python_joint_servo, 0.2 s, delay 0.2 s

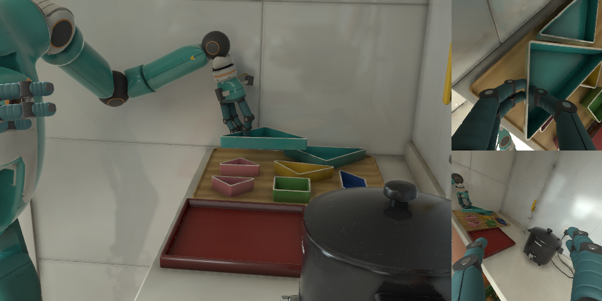R joints 23 45 10 125 98 -54 39, 443 -160 338, 48 88 -7, 81 -41 42, 126, tips 0 -75 146, 12 74 147, -12 74 147. L joints -9 48 46 106 -128 99 -38, 271 641 84, 29 14 -95, 91 -33 23, 0, tips 0 8 145, 12 -7 146, -12 -8 146. Torso joints 479. Base. Camera 1003 -600 521, -51 80 -32, 84 54 1
right.servo_j([0.406, 0.782, 0.180, 2.188, 1.713, -0.946, 0.672])
right.gripper.move(0.126)
right.move_thumb(0.000, -0.075, 0.146)
right.move_index(0.012, 0.074, 0.147)
right.move_middle(-0.012, 0.074, 0.147)
left.servo_j([-0.157, 0.846, 0.800, 1.848, -2.232, 1.727, -0.662])
left.gripper.move(0.000)
left.move_thumb(0.000, 0.008, 0.145)
left.move_index(0.012, -0.007, 0.146)
left.move_middle(-0.012, -0.008, 0.146)
torso.move(0.479)
base.move(0.000, 0.000, 0.000)

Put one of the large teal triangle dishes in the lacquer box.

right.servo_j([0.408, 0.784, 0.182, 2.189, 1.713, -0.946, 0.674])
left.servo_j([-0.129, 0.991, 0.611, 1.991, -2.174, 1.725, -0.275])
left.move_thumb(0.000, -0.020, 0.126)
left.move_index(0.012, 0.016, 0.134)
left.move_middle(-0.012, 0.017, 0.133)
